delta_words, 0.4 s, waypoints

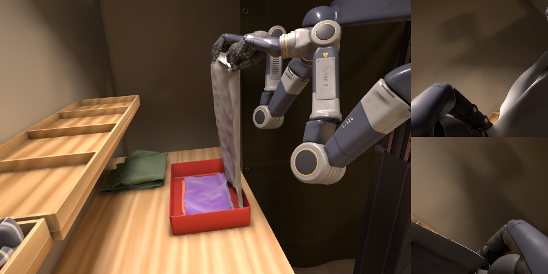R 34 61 1005, -72 69 1, -69 -72 0, 0, tips 15 42 124, 24 47 125, 6 47 125, -10 43 56, -22 41 51. L 83 74 753, -68 69 26, 64 73 -25, 0, tips 15 -45 124, 25 -51 126, 6 -45 123, -11 -43 56, -22 -42 51. Base. Camera 596, -2 35 94, 100 6 0

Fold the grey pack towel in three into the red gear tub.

R down 7 away 1 tipaway 0t507542473i492479489m497480486r500500500l500500500 L down 7 tipaway 0t507459474i491524488m498516489
